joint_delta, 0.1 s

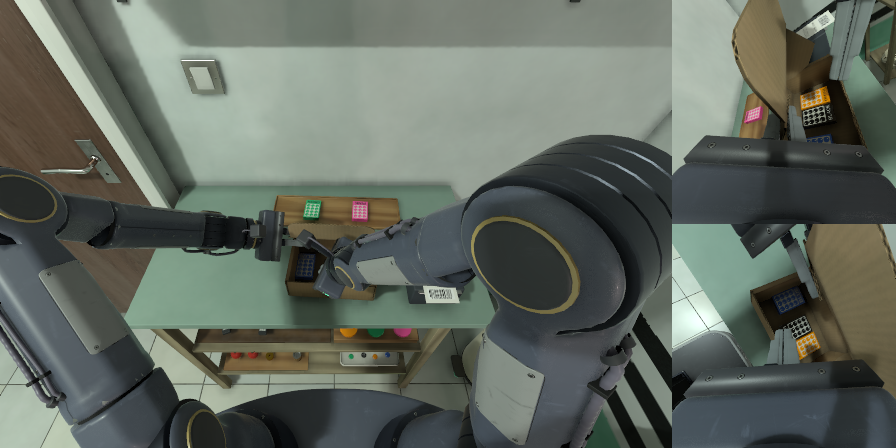R joints -59 36 -29 125 -11 2 156, 408 26 135, 45 29 -85, 85 -43 30, 0. L joints 24 43 18 107 57 41 1, 493 66 139, 22 -88 -42, -79 9 -60, 9. Torso joints 536. Base. Head 0 50. Camera 49 1 725, 64 0 -77, 0 -100 0

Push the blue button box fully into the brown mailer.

R470518478492498508497505 L496499494498496499514491 B500500500
